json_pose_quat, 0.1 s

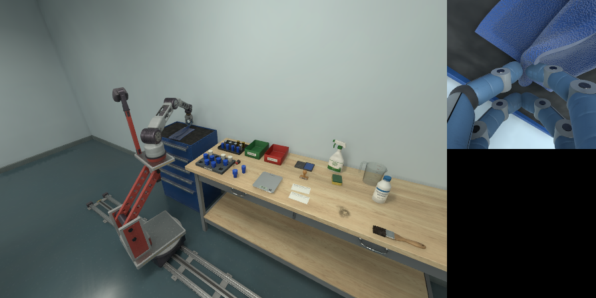R 848 470 132, 15 32 -94, -91 41 0, 1, tips 19 -6 147, 18 12 147, -18 4 148, -18 -6 148. Base. Camera -400 -1455 984, 60 64 -48, 71 -70 -5
{"arm": {"position": [0.848, 0.470, 0.132], "rotation": [0.151, -0.533, 0.827, 0.096], "gripper": 0.001, "thumb": [0.019, -0.006, 0.147], "index": [0.018, 0.012, 0.147], "middle": [-0.018, 0.004, 0.148], "ring": [-0.018, -0.006, 0.148]}, "base": [0.000, 0.000, 0.000]}

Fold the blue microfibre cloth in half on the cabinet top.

{"arm": {"position": [0.851, 0.463, 0.123], "rotation": [0.152, -0.532, 0.827, 0.096], "gripper": 0.000, "thumb": [0.018, 0.013, 0.137], "index": [0.018, -0.017, 0.133], "middle": [-0.018, -0.023, 0.131], "ring": [-0.018, 0.021, 0.132]}}
